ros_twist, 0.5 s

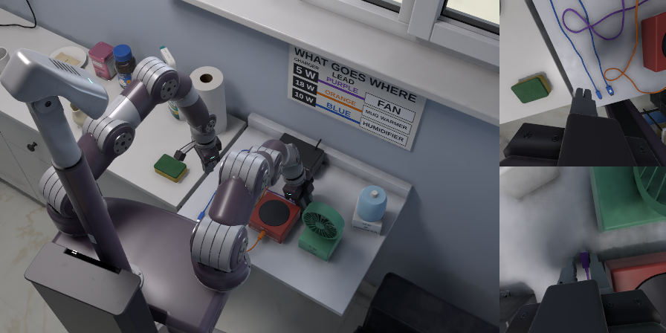R 509 -256 16, -4 -34 -94, -98 18 -2, 26. L 451 49 139, -1 1 -100, -64 -77 0, 2. Base. Camera -466 -506 1575, 54 24 -80, 38 -92 -2

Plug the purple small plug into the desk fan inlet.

right_twist: {linear: {x: -0.001, y: 0.000, z: -0.001}, angular: {x: 0.00, y: 0.00, z: 0.00}}
right_gripper: {position: 0.000}
left_twist: {linear: {x: 0.000, y: 0.001, z: 0.000}, angular: {x: 0.00, y: 0.00, z: 0.00}}
left_gripper: {position: 0.006}
cmd_vel: {linear: {x: 0.000, y: 0.000}, angular: {z: 0.000}}
